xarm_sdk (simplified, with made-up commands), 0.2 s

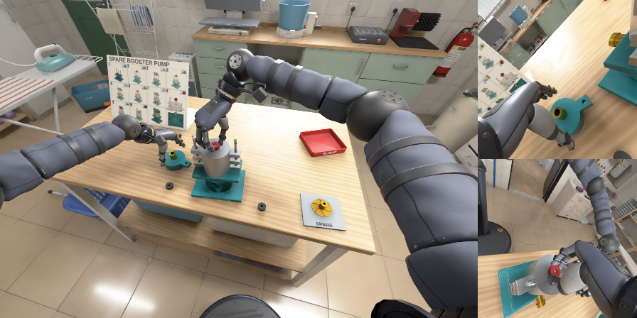R 539 17 207, 1 0 -100, -48 88 0, 17, tips 17 30 124, 24 61 125, 6 63 125, -11 43 56, -22 42 51. L 664 192 59, 0 0 -100, -84 55 0, 96, tips 15 12 123, 21 -105 124, 4 -106 125, -13 -106 122, -27 -101 104. Base. Head -6 48. Camera 128 -9 587, 67 -7 -74, -11 -99 0
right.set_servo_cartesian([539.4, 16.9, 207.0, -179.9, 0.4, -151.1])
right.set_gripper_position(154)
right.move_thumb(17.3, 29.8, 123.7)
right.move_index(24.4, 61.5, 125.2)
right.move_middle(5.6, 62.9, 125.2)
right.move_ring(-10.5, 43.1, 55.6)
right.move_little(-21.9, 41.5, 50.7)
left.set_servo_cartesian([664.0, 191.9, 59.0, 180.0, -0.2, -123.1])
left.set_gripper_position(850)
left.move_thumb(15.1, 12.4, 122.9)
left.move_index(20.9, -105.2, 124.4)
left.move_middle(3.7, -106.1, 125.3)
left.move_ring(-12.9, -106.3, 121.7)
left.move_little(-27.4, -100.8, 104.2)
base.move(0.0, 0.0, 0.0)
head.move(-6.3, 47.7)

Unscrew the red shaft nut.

right.set_servo_cartesian([540.4, 17.5, 207.5, -180.2, 0.0, -130.0])
right.set_gripper_position(23)
right.move_thumb(15.8, 47.8, 117.2)
right.move_index(22.4, 52.0, 121.7)
right.move_middle(5.6, 53.4, 121.2)
right.move_ring(-10.8, 43.4, 55.5)
right.move_little(-21.5, 41.5, 50.6)
left.set_servo_cartesian([664.6, 192.1, 58.4, 179.9, -0.3, -123.2])
left.move_thumb(15.2, 12.5, 123.1)
left.move_index(21.8, -105.5, 124.4)
left.move_middle(3.7, -106.3, 125.2)
left.move_ring(-12.8, -105.6, 121.6)
left.move_little(-28.1, -104.0, 102.2)
base.move(0.1, 0.0, 0.0)
